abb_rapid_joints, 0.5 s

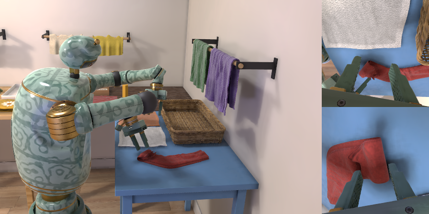R joints 110 -18 -109 95 118 -112 97, 395 83 53, 38 -28 -88, -71 52 -47, 44. L joints 88 59 -64 107 144 -117 -20, 472 252 161, -10 -33 -94, 95 -31 0, 47. Torso joints 237. Base. Camera 261 -1232 715, 15 93 -33, 99 -15 4
T_ROB_R: MoveAbsJ [110.1,-17.9,-109.4,95.4,117.6,-112.5,96.8], vmax, fine, tool0;
T_ROB_R: g_MoveTo 43.9;
T_ROB_L: MoveAbsJ [88.3,59.3,-63.9,106.7,144.1,-117.3,-20.2], vmax, fine, tool0;
T_ROB_L: g_MoveTo 47.1;
Set_torso [236.7];
Set_base [0.0,0.0,0.0];

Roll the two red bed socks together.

T_ROB_R: MoveAbsJ [105.4,-20.5,-112.4,93.1,114.7,-117.8,100.9], vmax, fine, tool0;
T_ROB_R: g_MoveTo 39.9;
Set_base [0.0,0.1,0.0];
